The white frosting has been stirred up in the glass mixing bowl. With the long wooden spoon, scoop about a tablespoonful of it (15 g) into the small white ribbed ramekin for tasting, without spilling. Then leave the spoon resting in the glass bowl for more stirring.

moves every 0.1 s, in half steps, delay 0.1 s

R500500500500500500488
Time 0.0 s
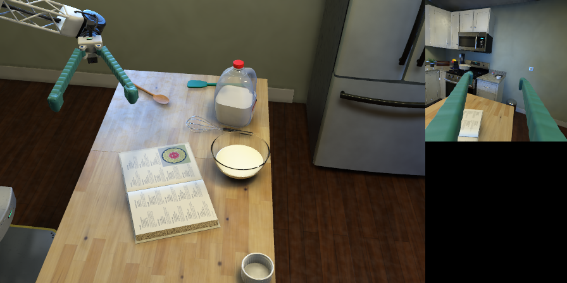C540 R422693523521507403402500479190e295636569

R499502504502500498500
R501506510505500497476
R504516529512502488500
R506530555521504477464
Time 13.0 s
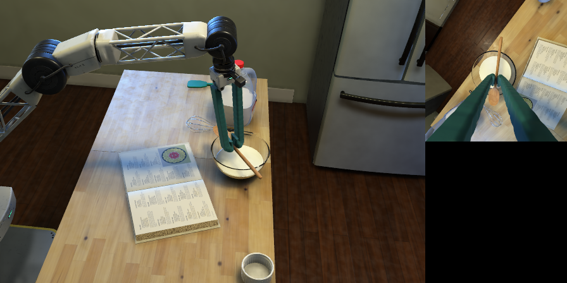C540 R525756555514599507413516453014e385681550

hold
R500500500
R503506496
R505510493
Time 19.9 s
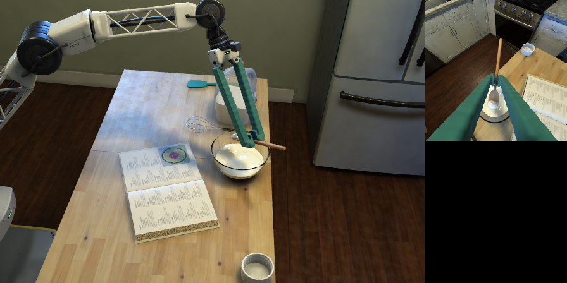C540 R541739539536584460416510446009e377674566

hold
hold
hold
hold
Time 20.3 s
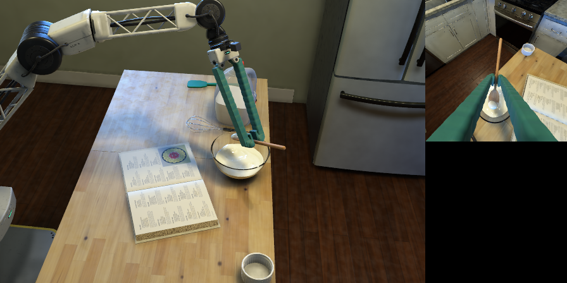C540 R541739539536584459416510446009e377674566

hold
R500498488
R504496474498500498500
R507492449496500497500
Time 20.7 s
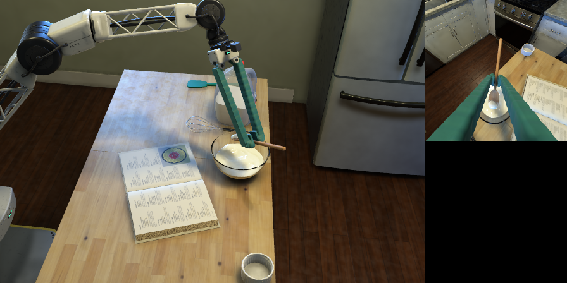C540 R541739536536584459416510446009e377674565

R512488427494500497500
R514488413493500495500
R515488409493500495500
R515486409491500495500
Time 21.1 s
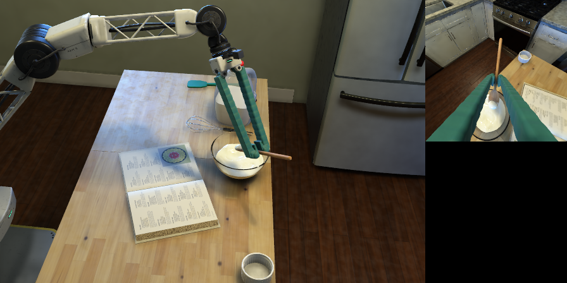C540 R544736519538581456416510446009e377673559

R515490407491500495500
R513490407491500495500
R510492402491502495500
R508496398491500495500
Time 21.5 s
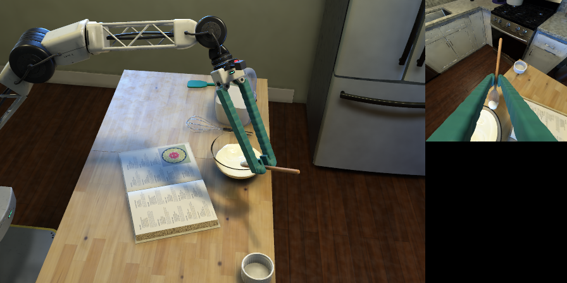C540 R546735502540578452417509446009e377673553

R507500392491500495500
R506500390493500495500
R506502390493500495500
R503502393491500495500
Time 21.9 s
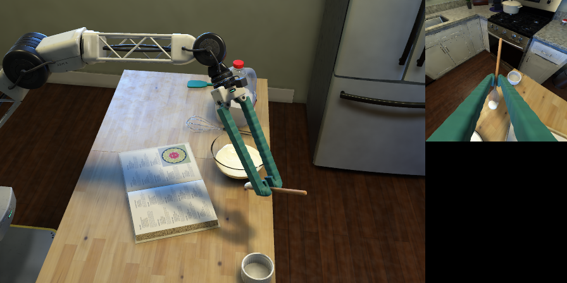C540 R548735478542575448417509445009e376673544

R502502401487500492500
R498498415479502489500
R494496428474502484500
R493496436472500484500
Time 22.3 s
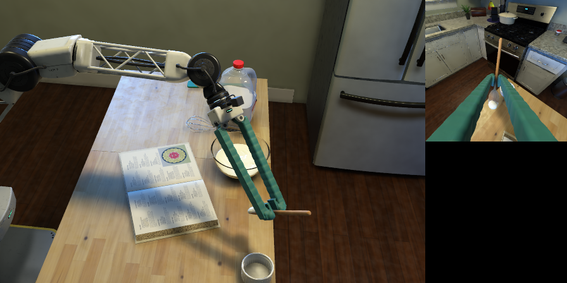C540 R548735458546566441417508445009e373670538

R490496440472500486500
R490502440472500486500
R490500442472500484500
R489504446474500484500
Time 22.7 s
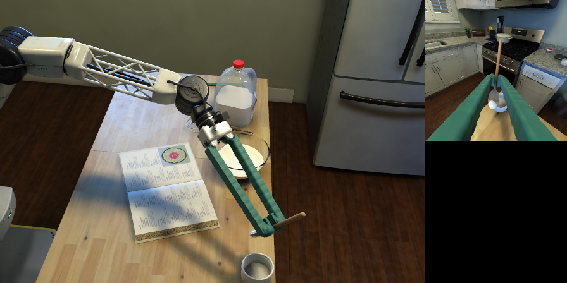C540 R545735444553547429418506443009e365665538

R491506450476502486500
R493504465481502491500
R497502479489502494500
R497498492
